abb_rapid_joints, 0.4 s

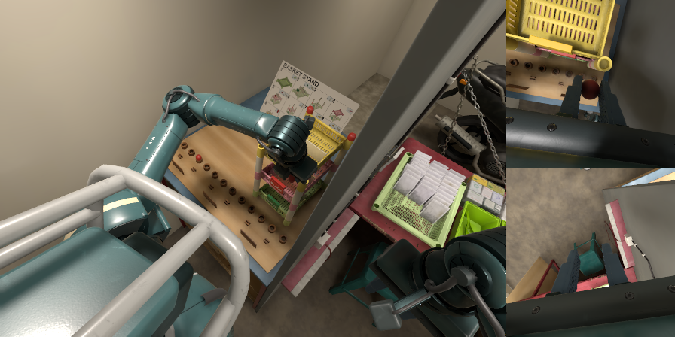R joints 133 41 -93 103 -52 106 -113, 359 -162 472, 0 0 -100, 0 100 0, 32. L joints 103 38 -77 110 -93 102 79, 458 140 374, 34 4 -94, 15 -99 1, 23. Torso joints 463. Base. Camera 140 -69 897, 37 44 -82, 81 -59 5
T_ROB_R: MoveAbsJ [132.8,40.9,-93.4,103.1,-51.9,106.0,-113.4], vmax, fine, tool0;
T_ROB_R: g_MoveTo 31.7;
T_ROB_L: MoveAbsJ [103.3,38.1,-77.1,110.1,-92.6,102.3,79.5], vmax, fine, tool0;
T_ROB_L: g_MoveTo 23.5;
Set_torso [463.3];
Set_base [0.0,0.0,0.0];

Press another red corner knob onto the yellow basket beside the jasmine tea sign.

T_ROB_R: MoveAbsJ [132.7,41.0,-93.4,103.2,-51.9,106.0,-113.4], vmax, fine, tool0;
T_ROB_L: MoveAbsJ [102.2,35.5,-78.0,107.8,-94.6,101.1,79.5], vmax, fine, tool0;
T_ROB_L: g_MoveTo 0.0;
Set_base [0.1,0.0,0.0];
